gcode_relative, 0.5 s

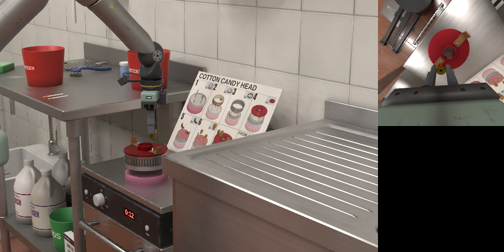R 533 -193 166, 0 0 -100, 68 74 0, 24. Base. Camera -477 -1713 661, 58 77 -26, 80 -60 -1

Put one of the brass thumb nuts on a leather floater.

G91 G1 X-0.4 Y0.8 Z-5.1 A0.2 B0.2 C0.9 S12.0
